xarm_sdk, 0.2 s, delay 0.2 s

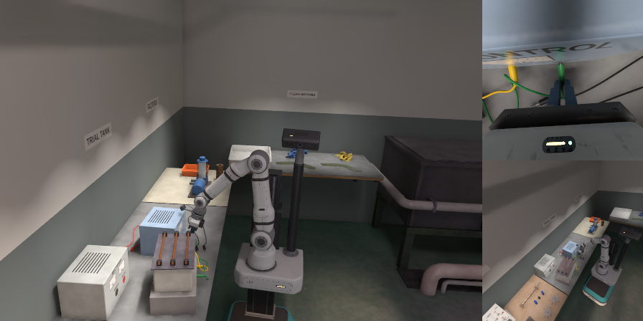R 47 -385 49, 2 -27 -96, -100 -6 0, 8. Base. Camera 1695 119 1048, -94 -14 -31, -16 99 4
arm.set_servo_cartesian([46.9, -385.3, 48.5, 179.9, -15.5, -86.3])
arm.set_gripper_position(58)
base.move(0.0, 0.0, 0.0)

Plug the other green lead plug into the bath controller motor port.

arm.set_servo_cartesian([46.8, -385.9, 51.6, 179.7, -13.1, -86.3])
arm.set_gripper_position(0)
